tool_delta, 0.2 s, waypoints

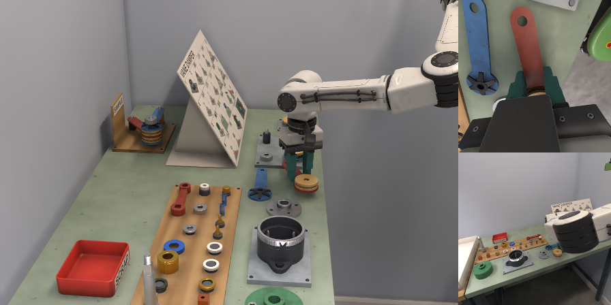R 173 706 1337, 0 100 0, 96 0 29, 31. Base. Camera 1603, 0 44 90, 100 0 0

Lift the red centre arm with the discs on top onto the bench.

R501499507500500500470 B500500500
